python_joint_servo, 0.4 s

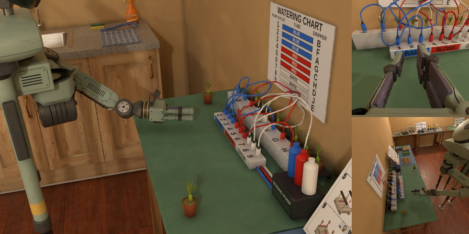R joints -92 101 121 137 63 -29 37, 704 47 63, 89 -45 -10, -45 -89 0, 24. Torso joints 602. Base. Camera 133 -1215 720, 34 83 -44, 91 -41 -6
arm.servo_j([-1.602, 1.758, 2.106, 2.389, 1.098, -0.511, 0.646])
arm.gripper.move(0.024)
torso.move(0.602)
base.move(0.000, 0.000, 0.000)

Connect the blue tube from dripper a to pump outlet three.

finish()
